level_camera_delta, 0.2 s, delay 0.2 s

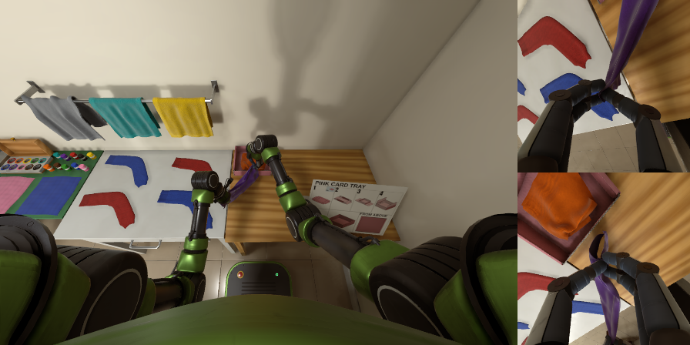R -21 767 536, 0 100 0, 74 0 -67, 0, tips 0 -5 142, 12 6 145, -12 6 144. L -185 774 356, -21 91 36, 78 38 -50, 0, tips 0 6 142, 12 -6 145, -12 -6 145. Base. Head 0 57. Camera 950, 0 84 54, 100 0 0

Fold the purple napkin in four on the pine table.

R505501496t500513493i500490496m500490495 L504502496500501500500t500488493i500512494m500512494 B500500500
